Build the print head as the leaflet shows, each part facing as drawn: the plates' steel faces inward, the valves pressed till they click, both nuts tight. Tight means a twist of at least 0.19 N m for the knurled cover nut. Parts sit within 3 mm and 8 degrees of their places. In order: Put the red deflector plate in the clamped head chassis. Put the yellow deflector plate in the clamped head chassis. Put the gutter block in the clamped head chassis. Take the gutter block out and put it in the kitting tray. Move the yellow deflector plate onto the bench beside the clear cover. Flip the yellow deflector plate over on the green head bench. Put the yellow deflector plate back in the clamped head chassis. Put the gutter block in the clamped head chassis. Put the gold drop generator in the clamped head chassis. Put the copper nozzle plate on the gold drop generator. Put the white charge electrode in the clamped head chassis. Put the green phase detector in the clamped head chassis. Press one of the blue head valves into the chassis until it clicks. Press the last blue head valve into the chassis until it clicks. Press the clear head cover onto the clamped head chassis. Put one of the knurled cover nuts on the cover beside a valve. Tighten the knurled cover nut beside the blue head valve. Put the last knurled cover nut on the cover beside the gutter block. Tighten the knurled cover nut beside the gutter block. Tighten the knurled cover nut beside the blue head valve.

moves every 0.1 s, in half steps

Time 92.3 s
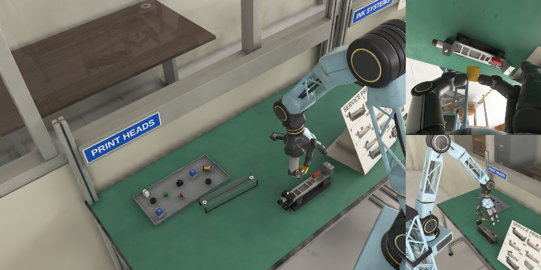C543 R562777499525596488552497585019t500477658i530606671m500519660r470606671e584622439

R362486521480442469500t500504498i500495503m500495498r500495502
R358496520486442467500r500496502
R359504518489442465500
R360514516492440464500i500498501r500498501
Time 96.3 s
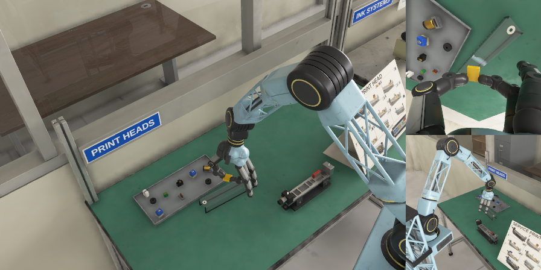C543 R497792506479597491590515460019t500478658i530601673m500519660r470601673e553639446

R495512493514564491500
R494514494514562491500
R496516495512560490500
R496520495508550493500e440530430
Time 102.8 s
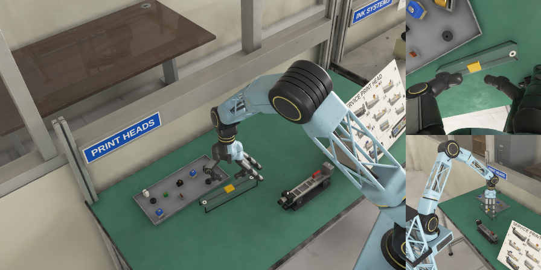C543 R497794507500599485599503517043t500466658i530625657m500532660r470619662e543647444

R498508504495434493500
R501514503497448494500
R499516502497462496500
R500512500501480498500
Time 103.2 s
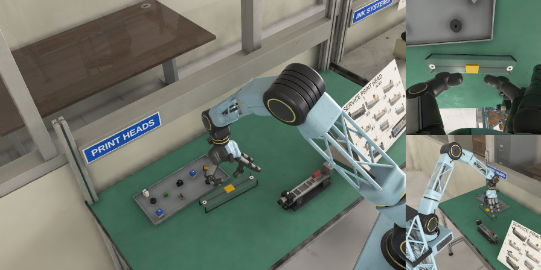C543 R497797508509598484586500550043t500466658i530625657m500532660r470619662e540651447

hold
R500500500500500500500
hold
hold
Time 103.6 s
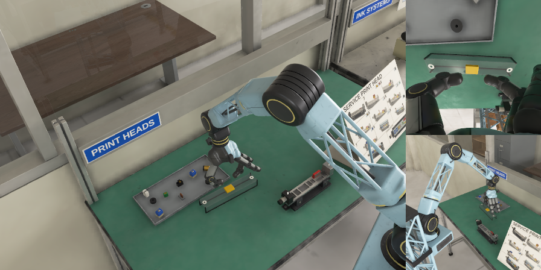C543 R497797508510598484586500551043t500466658i530625657m500532660r470619662e540652448

hold
R499504502487500491500
R495508504475502482500
R494514508468502479500
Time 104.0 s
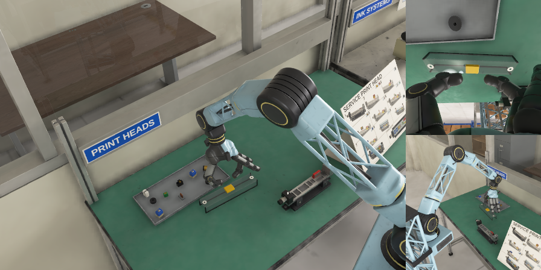C543 R497798508517595474586498550043t500466658i530625657m500532660r470619662e537657451

R495512504467500478500
R495512504467500478500
R495516504467502480500
R499520502478502486500
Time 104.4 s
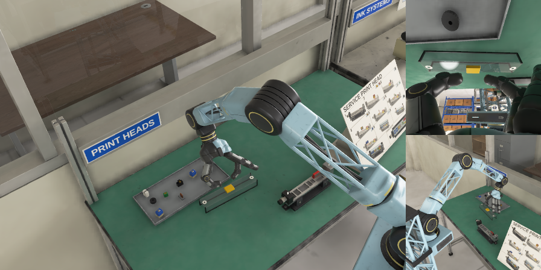C543 R496801509530583454586497551043t500466658i530625657m500532660r470619662e530673463

R502524501
R501522498
R500520500499500502500
R499514502
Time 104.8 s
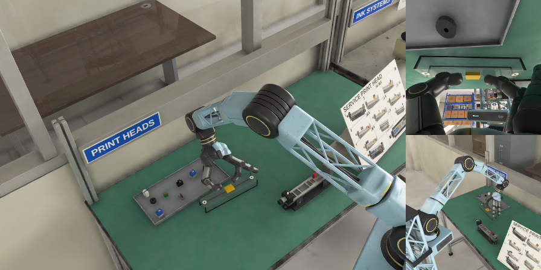C543 R496805509531582452586497551043t500466658i530625657m500532660r470619662e529679466

R500508500
hold
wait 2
Rt500505501m500496500
Rt500507501m500495500
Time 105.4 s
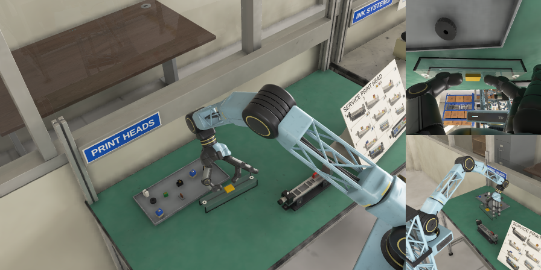C543 R496806509531582452586497551042t500467658i530625657m500532660r470619662e529680467

Rt500506500m500495500
Rt500504500m500495500
Rm500495500
Rt500502500m500495500
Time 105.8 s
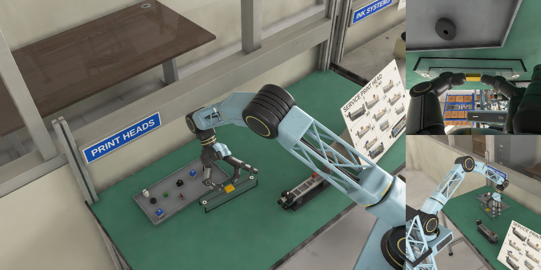C543 R496806509531582452586497551030t500472658i530625657m500526660r470619662e529680467

Rt500503500m500495500
Rt500504500m500495500
Rt500500499m500498499
Rt500501498i500497503m500495497r500504496
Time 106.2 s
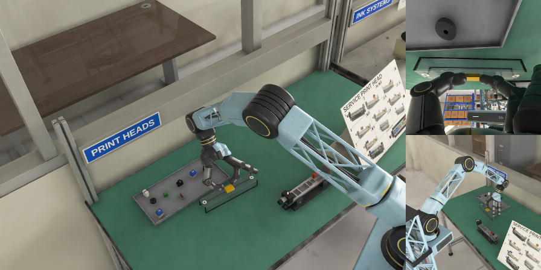C543 R496806509531582452586497551026t500473659i530625657m500522661r470619662e529680467

Rt500502497i500493506m500493496r500499501
Ri500493506m500494497r500495504
Rt500505498i500492506m500494498r500494505
Ri500492506r500494505
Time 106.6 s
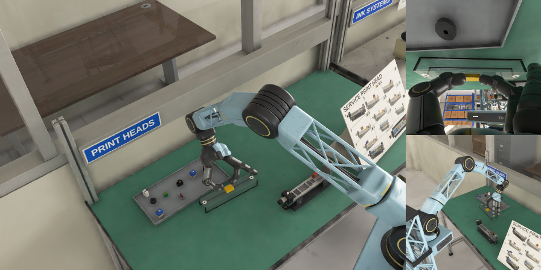C543 R496806508531582452586497551026t500473658i530617663m500522660r470614666e529680467

Ri500492506r500495504
Ri500492505m500493497r500496503
Ri500492505
Ri500492505
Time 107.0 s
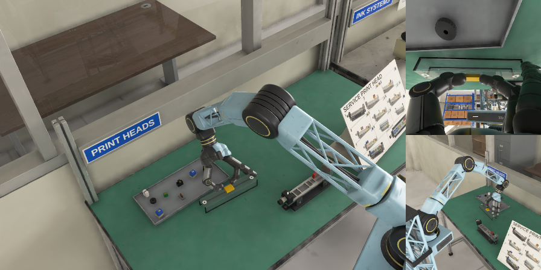C543 R496806508531582452586497551026t500473658i530606671m500522661r470609670e529680467

Ri500492505
hold
hold
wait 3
R500498500
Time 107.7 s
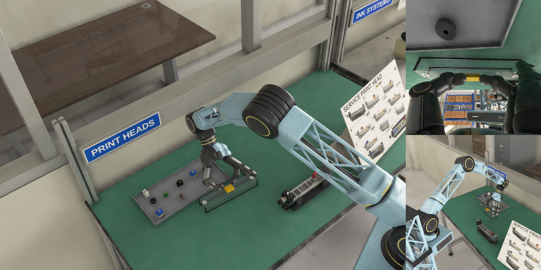C543 R496806509531582452586497551026t500473658i530600675m500522661r470609670e529680467

R500494500
R500490500
R501486498
R501482498
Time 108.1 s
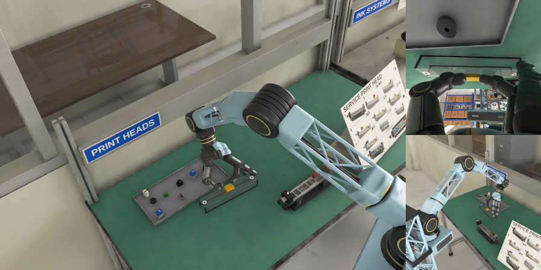C543 R496804508531582452586497551026t500473658i530600675m500522661r470609670e529679466

R500480500
R500480500
R500482500
R500486500
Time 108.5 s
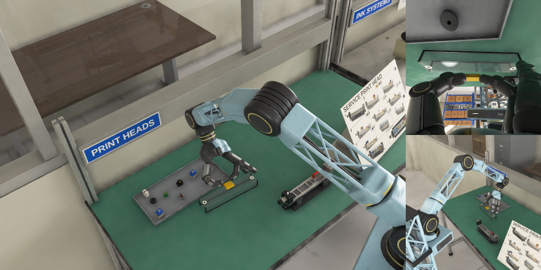C543 R496800508531582452586497551026t500473658i530600675m500522661r470609670e530676465

hold
hold
hold
R501486498504486502500
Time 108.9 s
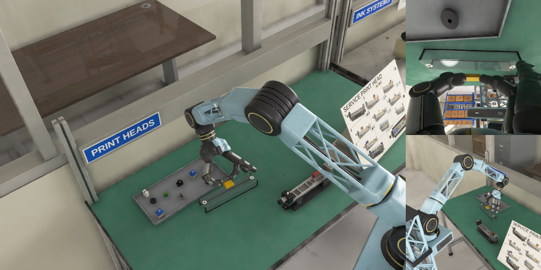C543 R496799508531582452586497551026t500473658i530600675m500522661r470609670e530676465

R499472497508468506500
R496472491516452513500
R497482489523440521500
R498488487525436529500
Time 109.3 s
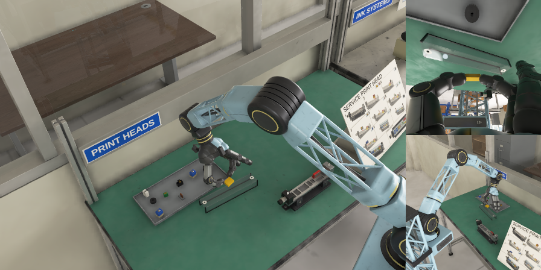C543 R495795507534591475561498579026t500473658i530599675m500522661r470609670e531666455

R499488488526436536500
R498492490521438541500
R500492491518440543500
R500494491512444541500
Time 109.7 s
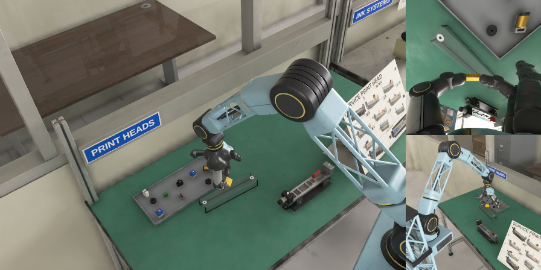C543 R495793506511599500521498598026t500473658i530599675m500522661r470609670e544647446

R502496492509450539500
R501498494504456536500
R502498496498462533500e568472538
R501500498495466531500e556482539
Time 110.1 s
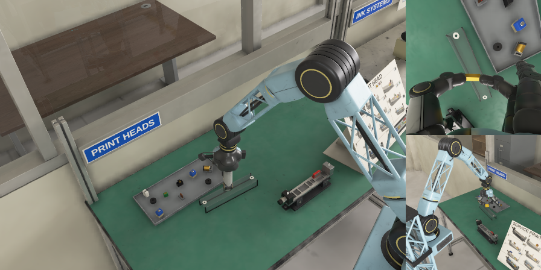C543 R494793505487599501490497599026t500473658i530599675m500522661r470609670e559638450

R499502497496466529500e552488543
R501500498494468528500e554496552
R503500499492468528500t500504499m500492496r500499500e553502558
R500500500489468528500e548510562
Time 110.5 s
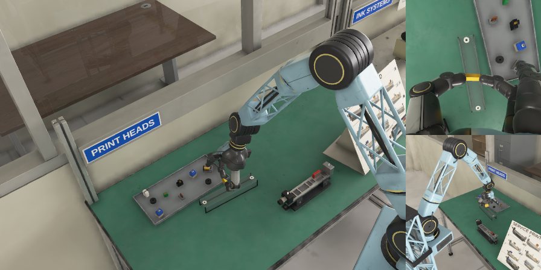C543 R494793504469595492466497594026t500473658i530599675m500522660r470607671e569637460

R499500502488466527500e541516563
R499502502485462528500r500495503e530526563
R497502501482460529500r500493504e524536570
R497504501477454531500
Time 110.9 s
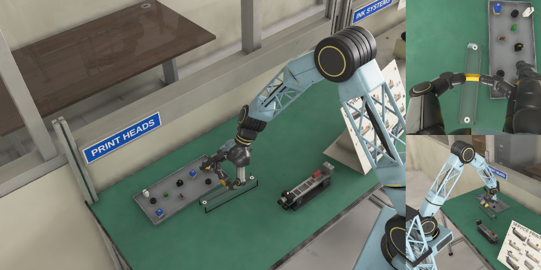C543 R493793503457586472441497581026t500473659i530599675m500522660r470602673e575642472

R499506502471446532500
R497508505466442530500r500497501
R494510503467442523500
R495512502470444518500m500493497r500497501
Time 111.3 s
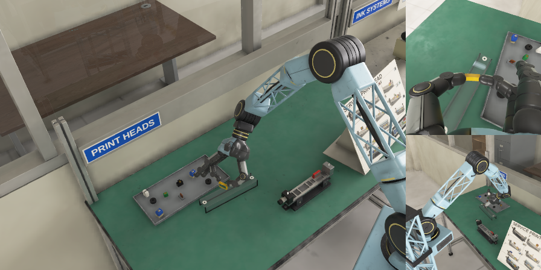C543 R492794503462568438414498550026t500473659i530599675m500522660r470598675e577659492

R495514502476452512500r500496501
R496516503483464507500
R498512499492480502500
hold
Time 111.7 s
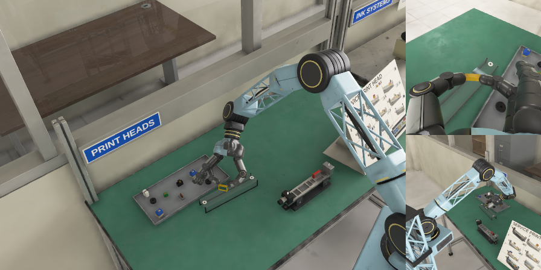C543 R492797503474560425405497531026t500473659i530599675m500522660r470594676e572673501

hold
hold
hold
hold
R495508502
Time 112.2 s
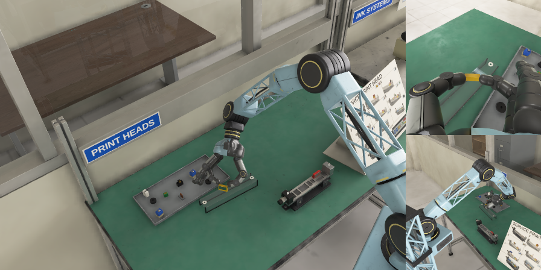C543 R492797503474560424405498530026t500473659i530599675m500522660r470594676e572674501

R489516503
R490518502
R497516501
R500512500
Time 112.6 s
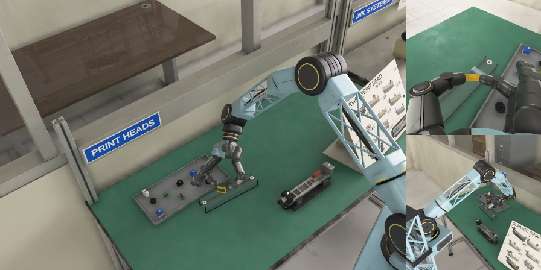C543 R490800503474560424405498530026t500473659i530599675m500522660r470594676e570677502

R500510500
R500506500
R502504501
R502504501
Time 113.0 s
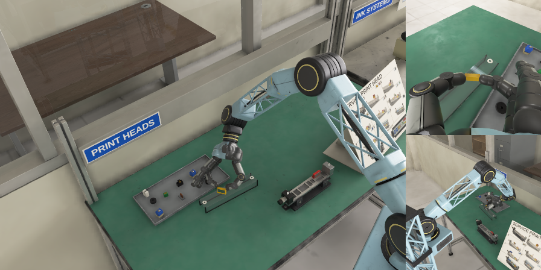C543 R490802503474560424405498530026t500473659i530599675m500522660r470594676e570678502

R500504500
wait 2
Rt500503498m500495498
Rt500501499m500498499
Rt500499500m500501500
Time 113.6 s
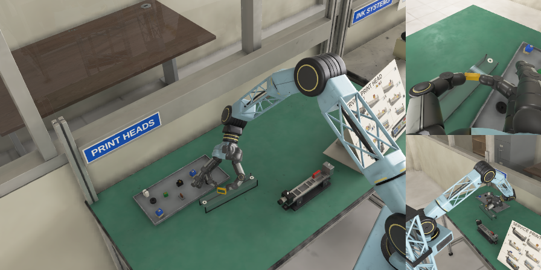C543 R490802503474560424405498530026t500472659i530599675m500522660r470594676e570678503

hold
Rt500499500m500502500
Rt500497500i500509494m500505500r500511495
Rt500494499i500514491m500508500r500516491
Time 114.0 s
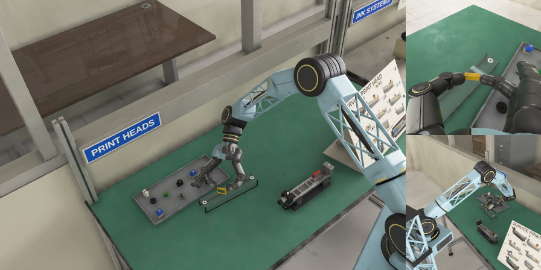C543 R490802503474560424405498530031t500471659i530603672m500525660r470600673e570678503

Rt500491500i500516490m500510500r500521488
Rt500494500i500516489r500519487
Rt500497500i500511491r500514490
hold
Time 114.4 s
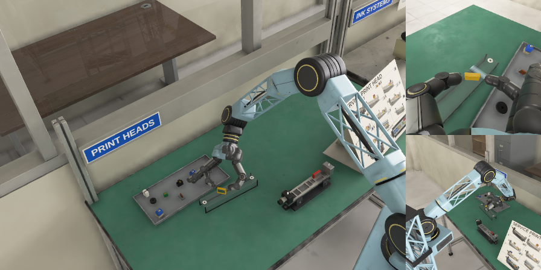C543 R490802503474560424405498530046t500464658i530620661m500533660r470622659e570678503

Ri500505496r500504497
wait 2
Ri500504496r500501499
hold
R500498500i500503497
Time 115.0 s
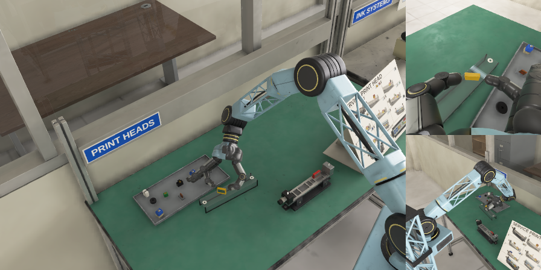C543 R490802503474560424405498530046t500464658i530622660m500534660r470623658e570678503

Ri500504496r500502498
R500498500
R500490500i500503497e495492493
R500478500
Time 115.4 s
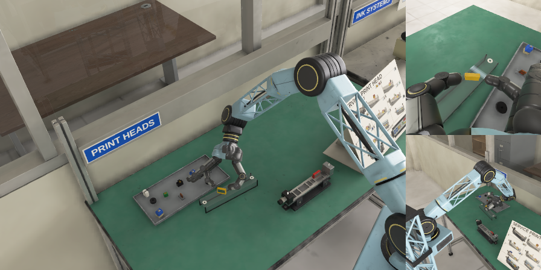C543 R490801503474560424405498530046t500464658i530621660m500534660r470623659e570677502

R501464498r500503497
R501458498500498500500
R500470500i500503497
hold
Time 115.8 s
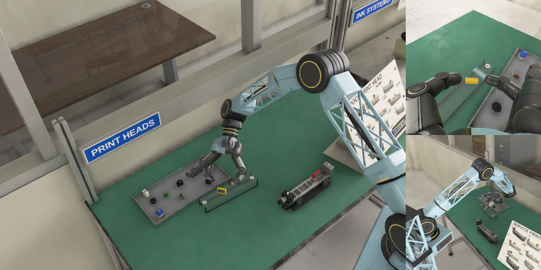C543 R490794503475560424405497530046t500464658i530620661m500534660r470623659e571672499

hold
R500472500512500495500i500503497
R499446497528500490500
R499444493549498485500i500503497e511396420
